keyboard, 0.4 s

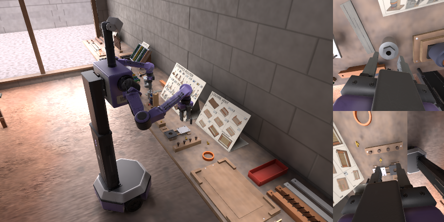R 116 878 1332, 0 100 0, -88 0 -47, 41. L -168 1009 2085, 0 100 1, 5 1 -100, 53. Base. Camera 1131, 0 52 85, 100 1 0

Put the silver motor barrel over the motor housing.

L> d1 f28
